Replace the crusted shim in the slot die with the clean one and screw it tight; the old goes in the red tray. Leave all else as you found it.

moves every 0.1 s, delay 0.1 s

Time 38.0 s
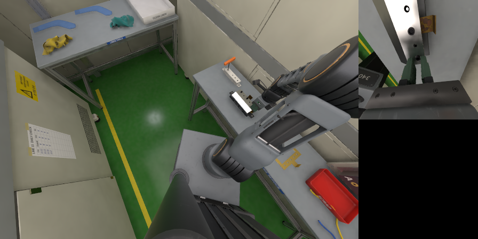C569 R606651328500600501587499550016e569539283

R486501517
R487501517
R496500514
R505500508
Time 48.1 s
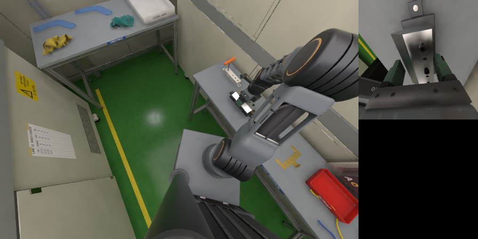C569 R594656340501600500587500550068e567542291

R499480503
R496482512
R494490522
R493496528
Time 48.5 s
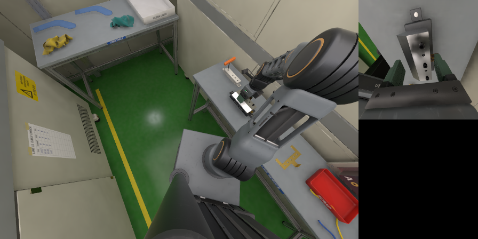C569 R593649344501600501587499550068e565540289

R492498529
R493499525
R495499519
R497499510500500501500
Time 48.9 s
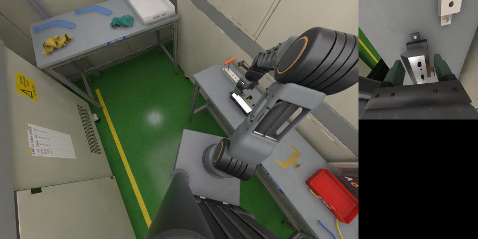C569 R590648355501600500587499550068e564543295

R499500503
R500500500500500500500
hold
R500500500500500500460
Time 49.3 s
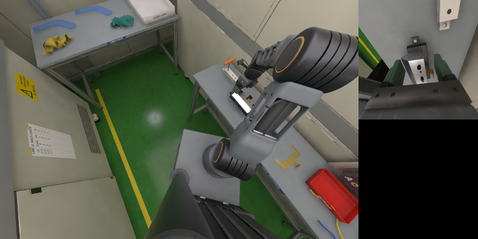C569 R589648357500600500587500550068e564544297

R500503500500500500460
R501505500500500500460
R500506500
R500506500500500500460
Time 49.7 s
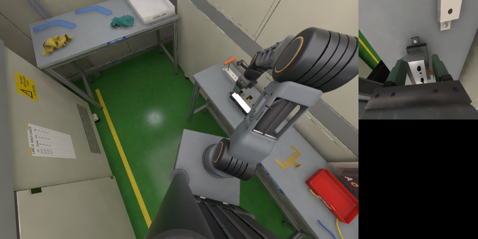C569 R590649357500600500587500550055e565545297

R500504500500500500464
R501503500
R503501501
R505500501
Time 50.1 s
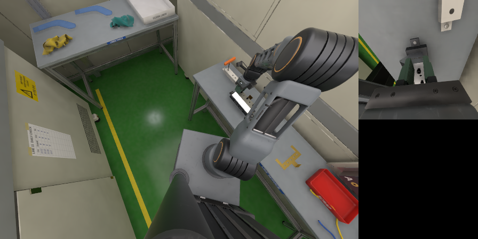C569 R590651357500600500587500550019e565546298

R508500494
R513500486
R516500481
R514500481
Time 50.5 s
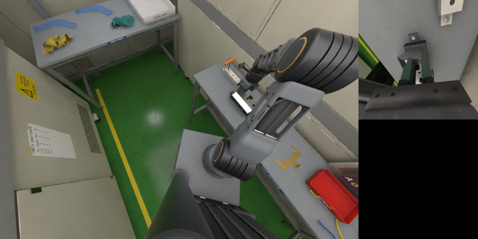C569 R593651354499600500587501549016e566545297

R507500484
R498500490
R490500503
R487500515
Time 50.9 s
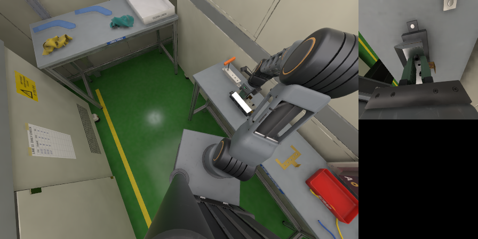C569 R593651349500600500587500549015e566543294

R487501519
R487500520
R496500515
R505500509
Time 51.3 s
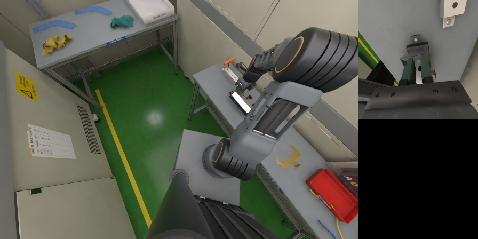C569 R589651356500600500587500549014e564545297

R511500497
R513500486
R516500481
R515500481
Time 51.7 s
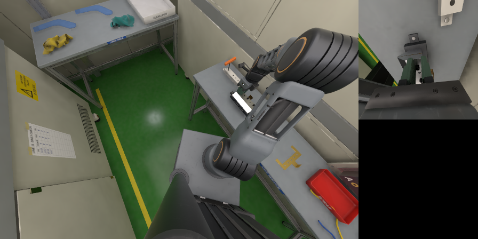C569 R593651354499600500587500549016e566545297

R512500488
hold
hold
hold
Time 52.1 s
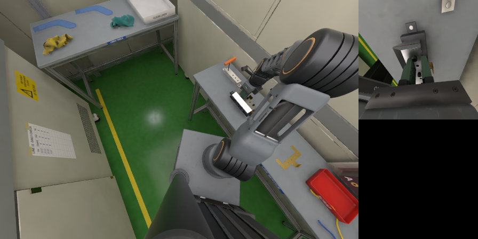C569 R595651349499600500587501550016e567544294

R504500495
R504500490
R505500493
R506500498
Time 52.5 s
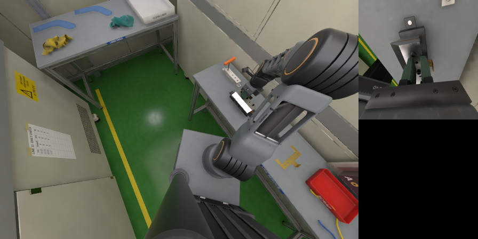C569 R596651347500600500587500550014e567543293

R508500494
R512500487
R514500482
R512500483
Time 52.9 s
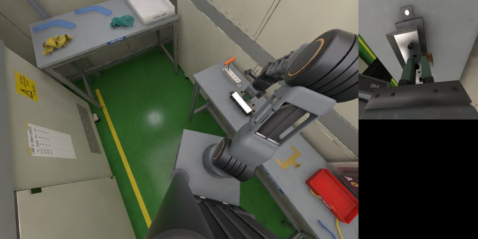C569 R599651343499600500587501549016e568542291

R504500487
R495500493
R489500504
R488500514
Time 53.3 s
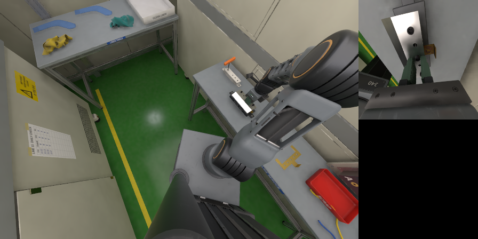C569 R599651338500600500587500549015e568541288

R487501517
R489501517
R497500513
R506500507
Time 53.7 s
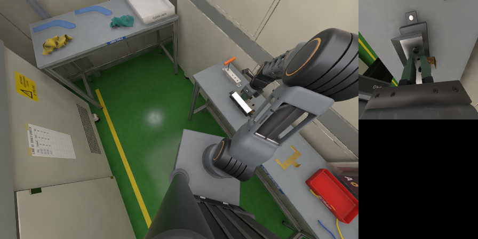C569 R595651345500600500587500550014e566542291

R511500497
R512500486
R514500482
R513500483
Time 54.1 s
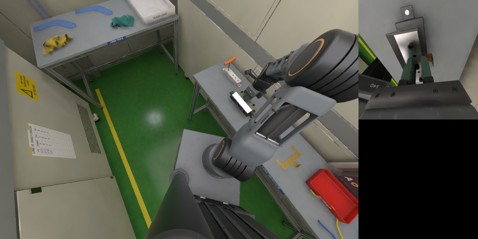C569 R599651342500600500587500549016e568542291

R509500490
hold
hold
hold
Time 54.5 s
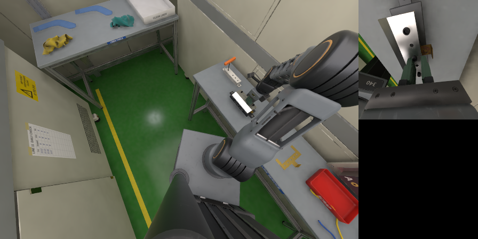C569 R602651338500600500587501550015e569541289

hold
R502500495
R503500490
R504500493
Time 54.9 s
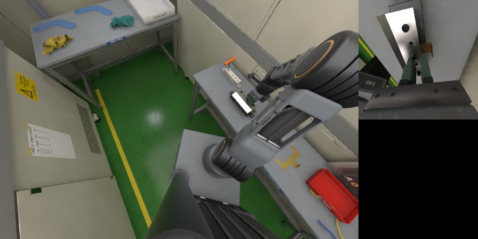C569 R602651337500600500587500550014e569541288

R505500498
R508500494
R512500487
R513500482
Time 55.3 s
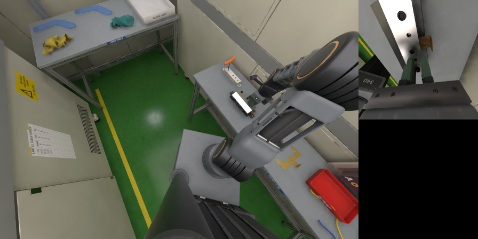C569 R604651334500600500587501549015e569540287

R512500483
R503500487
R494500493
R489500504
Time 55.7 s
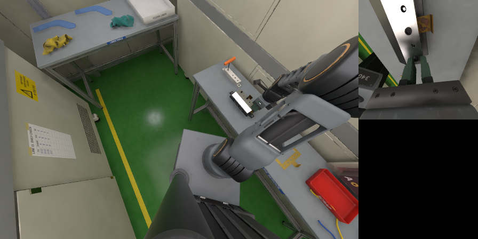C569 R606651327500600500587500550014e570539283

R488500514
R486501517
R488501517
R497500512
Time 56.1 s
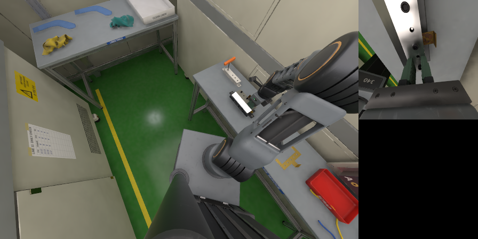C569 R602651333501600500587499550016e568539285

R506500506
R511500497
R511500487
R513500483
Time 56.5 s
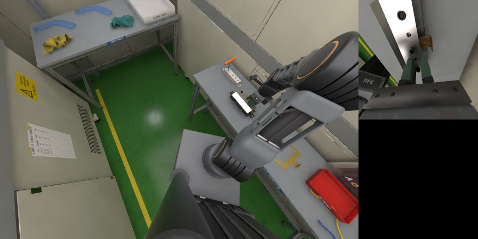C569 R604651334500600500587500549015e569541287

R512500483
R506500488
R500499494
R498499498
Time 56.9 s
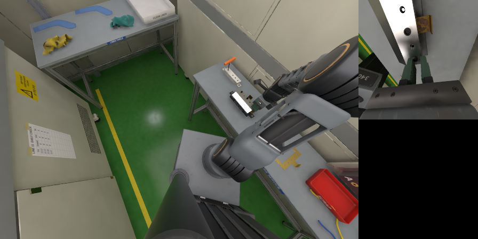C569 R607651327500600500587500550014e570539283

R498500499
hold
hold
R499486501500500500540
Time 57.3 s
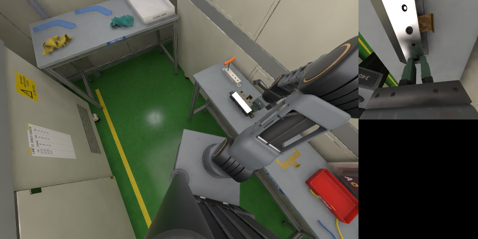C569 R607651327500600500587500550014e569539283

R496474505500500500540
R484475517500500500540
R474483529500500500540
R475491529500500500540
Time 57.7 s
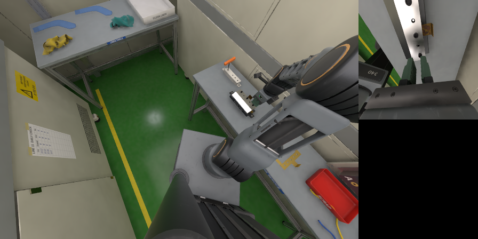C569 R602642332500600500587500550014e565537280

R481498522500500500540
R489508512500500501540
R496513504500500501540
R500509501500500500540
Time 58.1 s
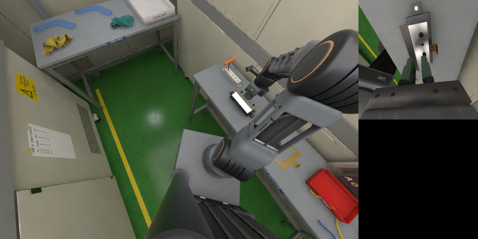C569 R595643340500600500587500550021e563538283

R500503500500500500540
R500500500501500500532
hold
R500500500500500500500
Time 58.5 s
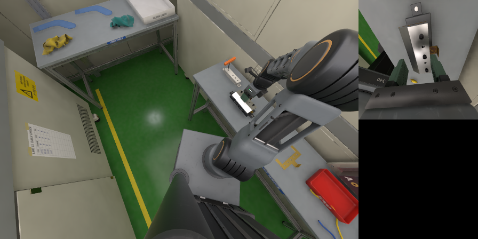C569 R595644340500600500587500550057e563538285

hold
hold
hold
R500510500
R500520500500499500500
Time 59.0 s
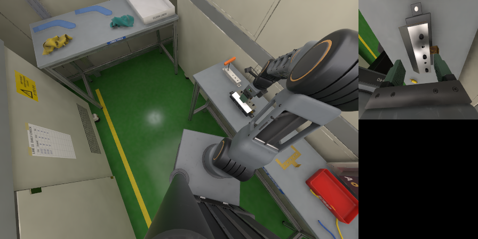C569 R594644340500600500587500550067e563538285

R500522500
R500520500
R500515500
R500511500
